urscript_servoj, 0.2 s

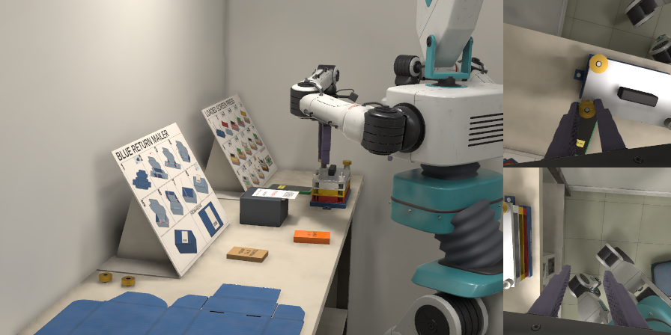R joints 106 36 -81 129 -68 96 -30, 291 -110 149, 0 0 -100, -81 -58 0, 54. L joints 96 -4 -84 53 91 -98 -61, 536 -35 106, 0 0 -100, -88 47 0, 25. Torso joints 269. Base. Camera -1026 1425 561, 78 -59 -22, -60 -80 1
servoj([1.8582, 0.6301, -1.4153, 2.2572, -1.1820, 1.6693, -0.5242]) # right
rq_move(147) # right
servoj([1.6685, -0.0627, -1.4736, 0.9185, 1.5948, -1.7034, -1.0702]) # left
rq_move(205) # left
set_torso([0.269])
set_base([0.000, 0.000, 0.0000])

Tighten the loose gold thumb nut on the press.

servoj([1.8557, 0.6312, -1.4173, 2.2589, -1.1852, 1.6675, -0.5242]) # right
servoj([1.6599, -0.0590, -1.4600, 0.9300, 1.5779, -1.7018, -1.5694]) # left
rq_move(223) # left
set_torso([0.270])
set_base([0.000, 0.000, 0.0001])
